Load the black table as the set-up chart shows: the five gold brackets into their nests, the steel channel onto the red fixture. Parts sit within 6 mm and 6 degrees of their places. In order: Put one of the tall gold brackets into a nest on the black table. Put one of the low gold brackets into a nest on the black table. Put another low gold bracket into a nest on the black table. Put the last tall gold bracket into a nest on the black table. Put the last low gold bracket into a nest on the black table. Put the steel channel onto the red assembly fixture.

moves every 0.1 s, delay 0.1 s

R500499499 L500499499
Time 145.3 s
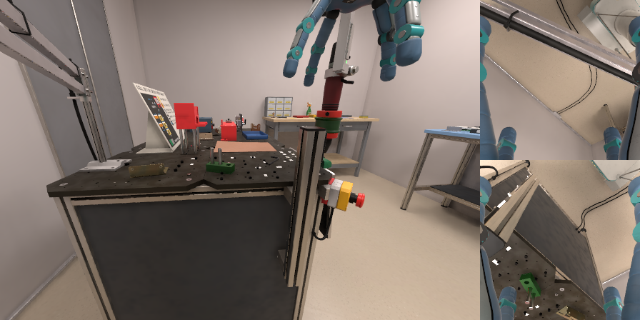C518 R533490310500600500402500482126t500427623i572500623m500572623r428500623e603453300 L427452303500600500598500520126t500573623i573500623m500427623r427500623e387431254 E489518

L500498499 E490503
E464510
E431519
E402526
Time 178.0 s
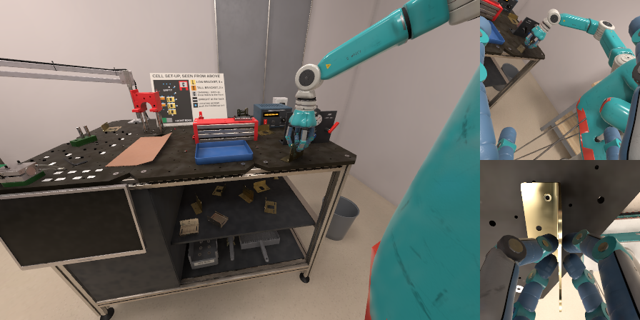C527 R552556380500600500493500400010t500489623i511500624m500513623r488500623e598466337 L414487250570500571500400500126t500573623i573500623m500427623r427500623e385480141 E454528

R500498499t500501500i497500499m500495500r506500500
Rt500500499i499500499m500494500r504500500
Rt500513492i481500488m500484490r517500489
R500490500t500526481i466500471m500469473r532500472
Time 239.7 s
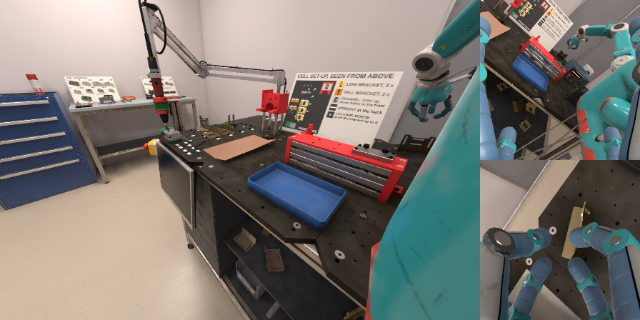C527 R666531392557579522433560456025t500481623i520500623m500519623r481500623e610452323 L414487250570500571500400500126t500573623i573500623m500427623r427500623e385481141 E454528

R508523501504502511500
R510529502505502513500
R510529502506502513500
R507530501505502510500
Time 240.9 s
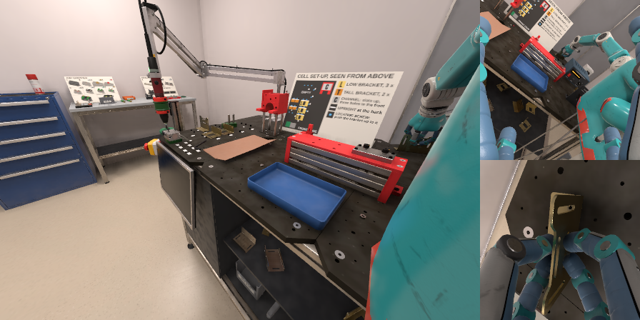C527 R671556393539588528419547464010t500489623i512500623m500513624r488500623e611474327 L414487250570500571500400500126t500573623i573500623m500427623r427500623e385481141 E454528

Rt500500499i499500500r506500500
Rt500499499i500500499r507500499
Rt500513492i481500488m500483490r518500488
R500499499t500525483i465500472m500467475r532500471
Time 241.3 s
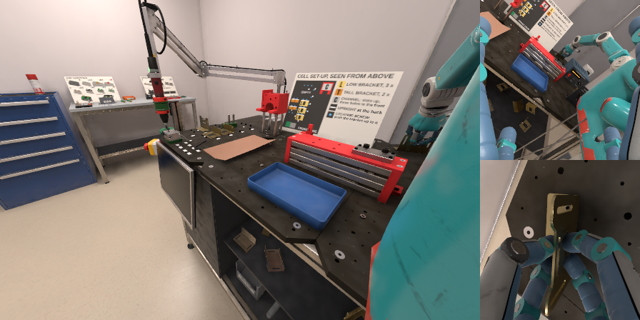C527 R671556393539588528419547464010t500490623i512500624m500513623r492500625e611474327 L414487250570500571500400500126t500573623i573500623m500427623r427500623e385481141 E454528

Rt500532473i458500457m500459459r539500453
R501490500i462500460m500463463
R501474500r538500456
R499459499500499500500
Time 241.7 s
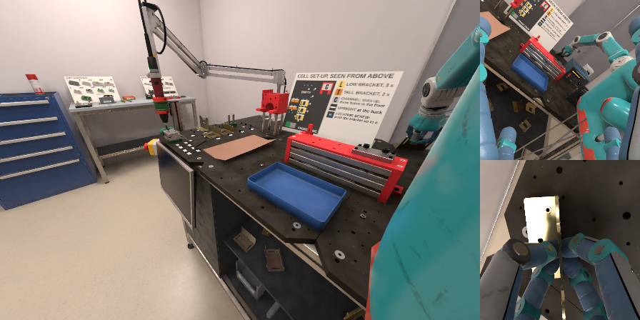C527 R670555392538588528419547464000t500494622i507500622m500508621r495500623e611473327 L414487250570500571500400500126t500573623i573500623m500427623r427500623e385481141 E454528

R495451497499497500500i463500461
R489450495497493500500
R479455491495489499500
R469463486494486499500
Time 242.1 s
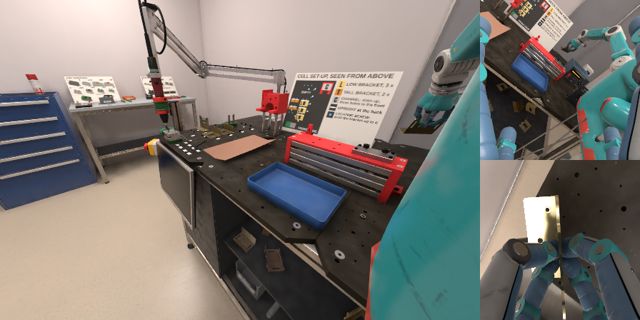C527 R669539392538588528421547461000t500494621i507500622m500508621r495500623e611456324 L414487250570500571500400500126t500573623i573500623m500427623r427500623e385481141 E454528

R461471483494485499500
R457477482494485499500e492461479
R456480482493485499500m499464464
R455480484494485499500
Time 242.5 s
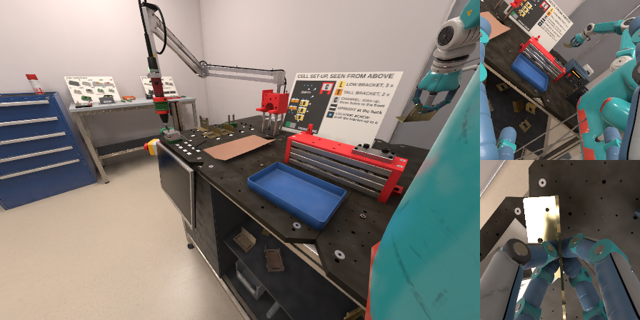C527 R655525386534590528432544442000t500494621i507500622m500508621r495500623e607437315 L414487250570500571500400500126t500573623i573500623m500427623r427500623e385481141 E454528

R454480487494485499500m499464464
R453479492494485499500t499529473m499464464
R454477496494485499500t499529473m499464464
R455476501495485499500t499529473m498464464
